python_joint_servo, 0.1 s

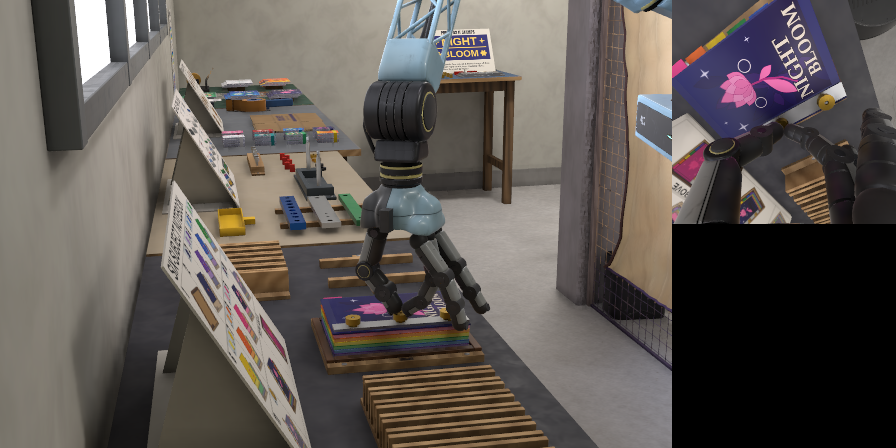R joints -10 53 35 103 -45 39 -90, 600 388 87, -1 1 -100, -94 33 1, 0, tips 0 -13 173, 30 108 170, 0 10 175, -30 96 176. Torso joints 589. Camera 561 1594 526, 11 -96 -26, -99 -10 -2
arm.servo_j([-0.172, 0.927, 0.608, 1.791, -0.789, 0.683, -1.570])
arm.gripper.move(0.000)
arm.move_thumb(0.000, -0.013, 0.173)
arm.move_index(0.030, 0.108, 0.170)
arm.move_middle(0.000, 0.010, 0.175)
arm.move_ring(-0.030, 0.096, 0.176)
torso.move(0.589)

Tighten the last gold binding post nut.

arm.servo_j([-0.243, 0.900, 0.507, 1.786, -0.671, 0.639, -1.203])
arm.move_thumb(0.000, 0.000, 0.166)
arm.move_middle(0.000, -0.014, 0.163)
arm.move_ring(-0.030, 0.095, 0.176)
